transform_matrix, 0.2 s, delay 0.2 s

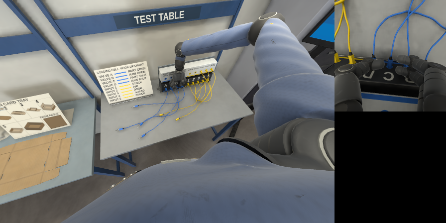R 828 -345 80, 6 -4 -100, -3 100 -4, 27, tips 0 -25 158, 15 24 160, -15 24 160. Base. Head -17 57. Camera 126 -28 845, 51 -16 -85, -29 -96 0
matrix: -0.998 -0.030 0.062 0.828 -0.033 0.999 -0.039 -0.345 -0.061 -0.041 -0.997 0.080; gripper: 0.027; thumb: 0.000 -0.025 0.158; index: 0.015 0.024 0.160; middle: -0.015 0.024 0.160
base: 0.000 0.000 0.000
head: -0.299 1.001

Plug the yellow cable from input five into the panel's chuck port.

matrix: -0.945 -0.321 0.062 0.797 -0.322 0.947 -0.013 -0.338 -0.054 -0.032 -0.998 0.161; index: 0.015 0.025 0.160
head: -0.297 1.000
